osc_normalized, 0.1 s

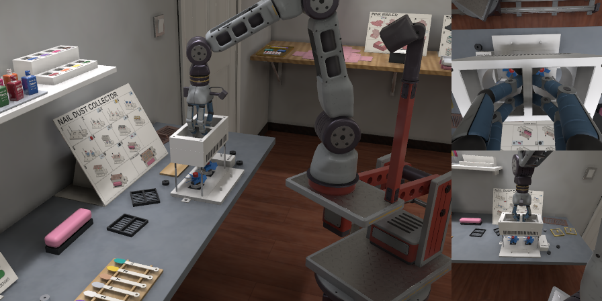R 693 -240 974, 0 0 -100, 83 56 0, 8, tips 18 -10 146, 18 13 146, -18 13 146, -18 -10 146. Base. Camera 1489 954 1530, -55 -73 -40, -80 60 0

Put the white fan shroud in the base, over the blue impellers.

[0.003, -0.003, -0.014, 0.000, 0.000, 0.000, 1.00, 0.000, 0.000, 0.000, 0.000, 0.000, 0.000, 0.000, 0.000, 0.000, 0.000, 0.000, 0.000, 0.000, 0.000, 0.000]
